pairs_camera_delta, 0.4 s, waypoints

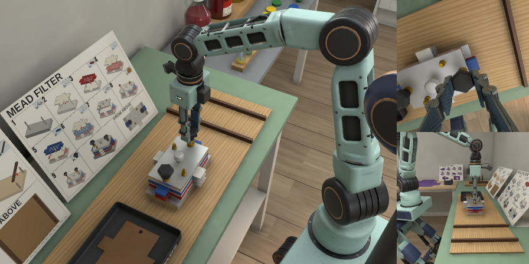R -21 -6 1215, 0 69 72, 54 -61 58, 35. Base. Camera 1824, 1 -69 -73

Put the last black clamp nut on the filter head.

position x=+0 y=+9 z=+9 rotation rx=+0.0 ry=+0.1 rz=+0.0 grip=-34
